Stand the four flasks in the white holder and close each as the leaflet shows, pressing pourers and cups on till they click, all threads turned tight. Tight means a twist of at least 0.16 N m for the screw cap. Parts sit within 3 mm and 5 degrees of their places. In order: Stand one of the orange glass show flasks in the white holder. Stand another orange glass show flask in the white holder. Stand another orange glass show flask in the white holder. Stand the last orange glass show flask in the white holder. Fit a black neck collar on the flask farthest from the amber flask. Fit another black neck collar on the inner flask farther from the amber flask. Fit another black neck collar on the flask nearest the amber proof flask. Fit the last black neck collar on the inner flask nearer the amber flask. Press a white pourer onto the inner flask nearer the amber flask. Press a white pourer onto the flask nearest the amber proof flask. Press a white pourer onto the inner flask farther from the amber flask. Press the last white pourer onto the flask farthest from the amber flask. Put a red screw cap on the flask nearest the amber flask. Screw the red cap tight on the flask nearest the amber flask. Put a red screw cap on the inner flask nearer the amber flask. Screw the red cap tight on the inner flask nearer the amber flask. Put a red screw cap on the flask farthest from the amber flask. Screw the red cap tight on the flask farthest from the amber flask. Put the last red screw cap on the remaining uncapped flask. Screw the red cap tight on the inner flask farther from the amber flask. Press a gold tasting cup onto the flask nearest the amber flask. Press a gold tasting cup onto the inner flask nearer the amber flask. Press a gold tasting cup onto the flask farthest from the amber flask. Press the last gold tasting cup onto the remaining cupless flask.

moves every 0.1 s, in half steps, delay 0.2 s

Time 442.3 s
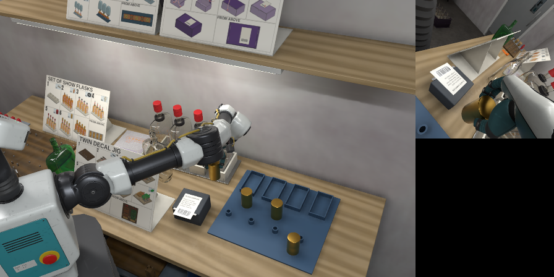C540 R480778541500600499402500522037t515520624i524572625m505573625r490542557l478541551e479695473

R432442578500532500500
R431442576502534499500
R431442576502536499500
R432442573502538499500
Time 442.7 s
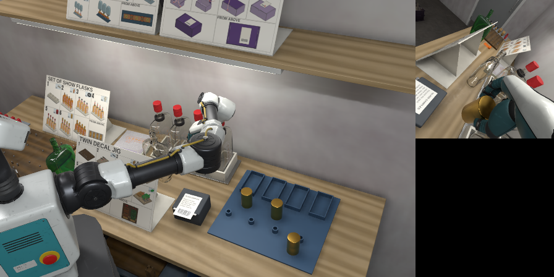C540 R468767557500600499409500542037t515520624i524572625m505573625r490542556l478541551e478704473

R430442574503538501500
R432444573502538499500
R433446575502540499500
R435448574500540500500
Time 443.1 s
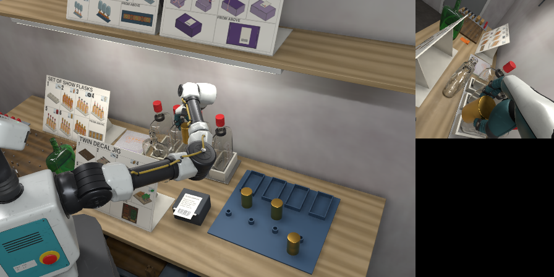C540 R455756573500600500423500563037t515520624i524572625m505573625r490542556l478541551e470717481

R440452571500540500500
R443454569500540500500
R447460571499540498500
R450464572499538498500
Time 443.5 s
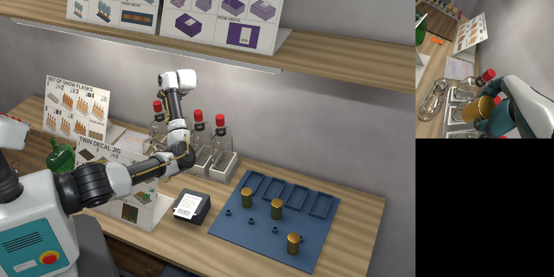C540 R442746588499600500443500582037t515520624i524572625m505573625r490542556l478541551e451726495

R450468576499540498500
R454472574500538496500
R456478571500536496500
R463486559501530497500
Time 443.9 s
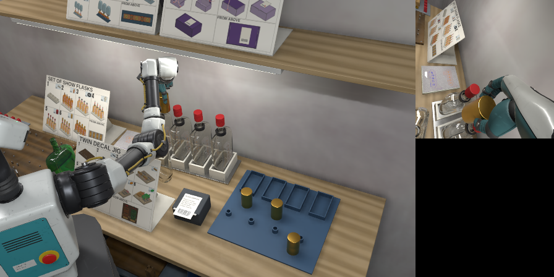C540 R432738604499600499467500595037t515520624i524572625m505573625r490542556l478541551e429721510

R474492541502522499500
R485498521503514498500
R494500506
R496502500502504499500
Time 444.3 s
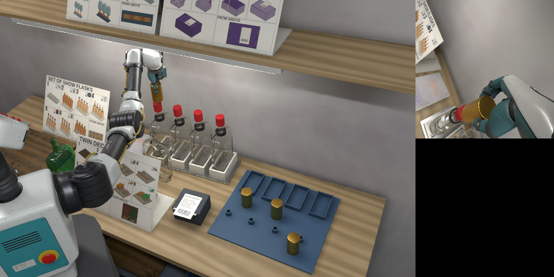C540 R424734617499600499488501599037t515520624i524572625m505573625r490542556l478541551e413705517

hold
hold
hold
hold
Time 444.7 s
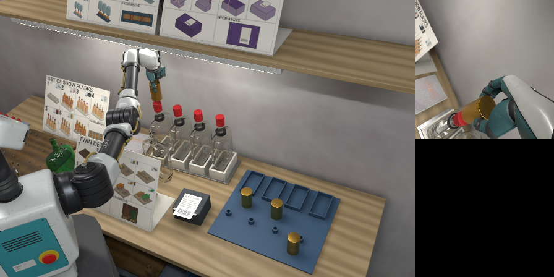C540 R423735618500600500492500600037t515520624i524572625m505573625r490542556l478541551e411703518

hold
R500496493
R504498491
R505500490
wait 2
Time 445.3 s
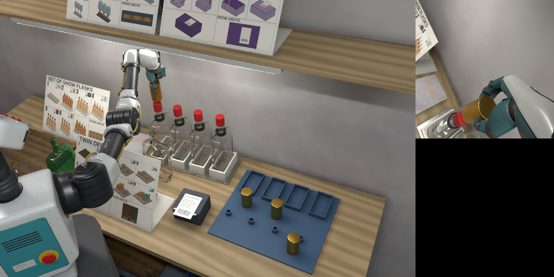C540 R424735618500600500492500600037t515520624i524572625m505573625r490542556l478541551e411704518

hold
R494502490
R490510483
R491516485
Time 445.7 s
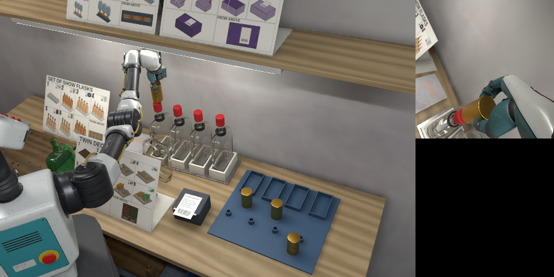C540 R424735618500600500492500600037t515520624i524572625m505573625r490542556l478541551e412705517

R497518490
R498514497
R498514497
R497506495
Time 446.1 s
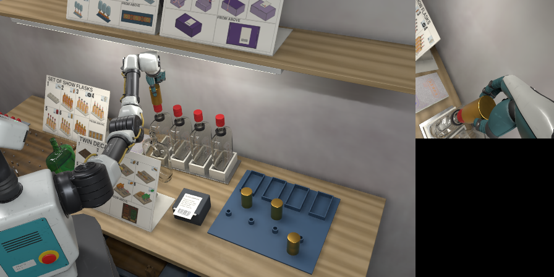C540 R423739616500600500492500600037t515520624i524572625m505573625r490542556l478541551e413711516

hold
hold
hold
hold
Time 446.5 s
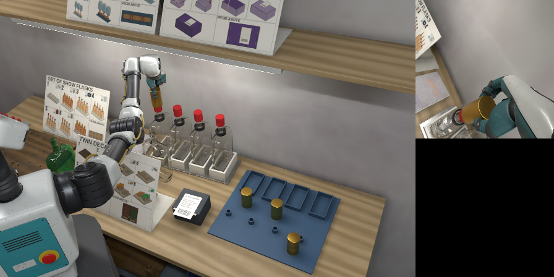C540 R423741616500600500492500600037t515520624i524572625m505573625r490542556l478541551e413712516

hold
hold
R498494497
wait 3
R498512497
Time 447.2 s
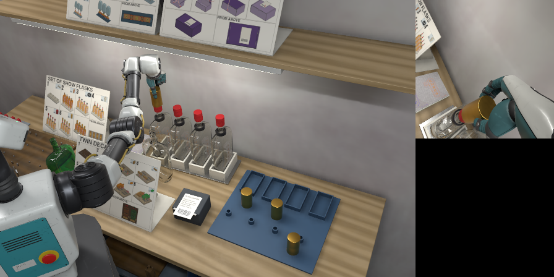C540 R423741616500600500492500600037t515520624i524572625m505573625r490542556l478541551e413712516

R498528497
R499542494
R499544494
R500542496
R500538496
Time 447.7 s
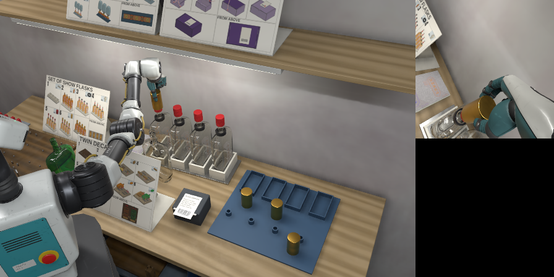C540 R423746616500600500492500600037t515520624i524572625m505573625r490542556l478541551e413714515

R499534494
R499532494
R498530497
R500528496
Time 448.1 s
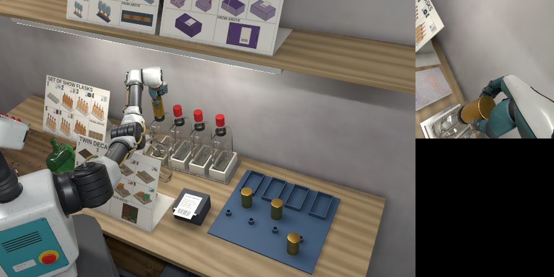C540 R423755616500600500492500600037t515520624i524572625m505573625r490542556l478541551e413718514

R500534496i497480494m501481493r500501499
R500540496
R500540496t504539486i498482495m500481493
R500538496
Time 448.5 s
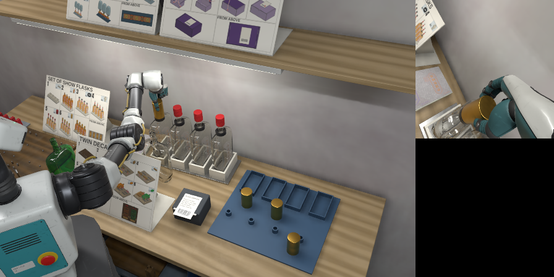C540 R423758616500600502492498600037t515519624i524572625m505572625r490542556l478541551e413718514

R500526496
R500514496
R500512496
R500512496
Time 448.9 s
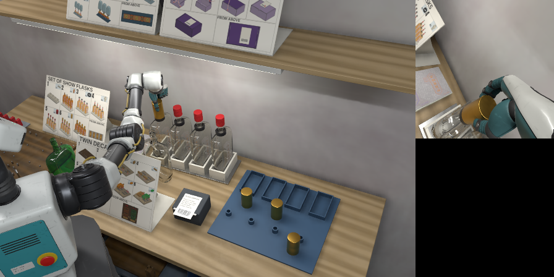C540 R423758616500600502492498600037t515519624i524571625m506572624r490543556l478541551e413718514

hold
hold
R500500496
R500490496
R500488496
